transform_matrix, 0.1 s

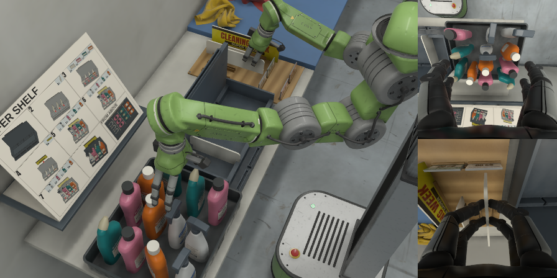R 541 -221 116, 27 0 -96, 0 100 0, 0, tips 18 -8 146, 18 7 146, -18 8 146, -18 -8 146. L 461 502 346, 0 0 -100, 0 100 0, 126, tips 18 74 147, 18 -74 147, -18 -74 147, -18 74 147. Base. Camera 125 1020 1311, 26 -55 -79, -90 -43 0
right matrix: -0.963 0.001 0.271 0.541 0.001 1.000 -0.002 -0.221 -0.271 -0.001 -0.963 0.116; gripper: 0.000; thumb: 0.018 -0.008 0.146; index: 0.018 0.007 0.146; middle: -0.018 0.008 0.146; ring: -0.018 -0.008 0.146
left matrix: -1.000 0.000 -0.001 0.461 0.000 1.000 -0.003 0.502 0.001 -0.003 -1.000 0.346; gripper: 0.126; thumb: 0.018 0.074 0.147; index: 0.018 -0.074 0.147; middle: -0.018 -0.074 0.147; ring: -0.018 0.074 0.147
base: 0.000 0.000 0.000

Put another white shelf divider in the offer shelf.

right matrix: -0.965 0.000 0.261 0.487 0.000 1.000 0.001 -0.189 -0.261 0.001 -0.965 0.125; thumb: 0.018 0.006 0.138; index: 0.018 -0.015 0.134; middle: -0.018 -0.014 0.134; ring: -0.018 0.015 0.134
left matrix: -1.000 0.001 -0.001 0.462 0.001 1.000 -0.002 0.501 0.001 -0.002 -1.000 0.345
